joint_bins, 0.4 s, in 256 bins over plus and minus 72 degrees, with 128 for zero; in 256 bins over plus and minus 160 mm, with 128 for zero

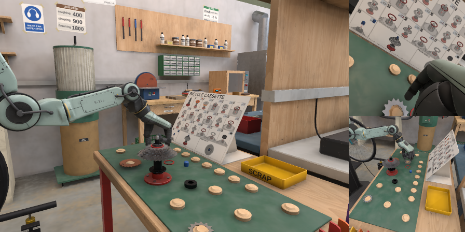R joints -26 16 86 -12 -67 21, 639 243 49, -1 0 -100, 99 11 -1, 25, tips 20 26 148, 20 87 150, 8 52 89, -13 48 80. Torso joints 780. Base. Camera 456 -625 340, 27 95 -18, 96 -28 0

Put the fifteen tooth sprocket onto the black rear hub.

128 128 126 128 130 128 54 128 128 128 128 128 128 128 128 128 128 128 128 128 128 128 128
